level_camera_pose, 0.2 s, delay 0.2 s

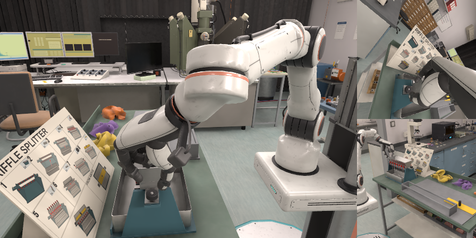R -62 301 430, 6 95 30, -93 -5 37, 20, tips 21 38 176, 22 96 178, 9 62 105, -14 57 94, -31 55 84. Base. Camera 509, 0 35 94, 100 -1 0
R485575357506595530407495537020t500500500i500500500m500500500r500500500l500500500 B500500500

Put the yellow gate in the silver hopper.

R485575357506595530407495537085t500453500i499547500r500500499
